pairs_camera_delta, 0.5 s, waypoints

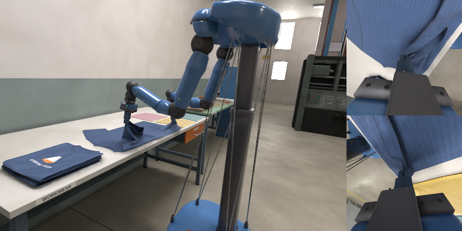R 3 46 1739, 13 99 10, -65 0 76, 3. L -294 37 1342, -22 94 28, 90 30 -31, 2. Base. Camera 1266, 7 -98 -20

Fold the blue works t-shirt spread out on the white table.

R: position x=-19 y=+24 z=+14 rotation rx=+0.2 ry=+16.6 rz=-2.8 grip=-1 | L: position x=-49 y=+60 z=+38 rotation rx=-6.4 ry=-1.5 rz=-13.7 grip=+1 | base forward=+0 left=+0 turn_left=+0.0
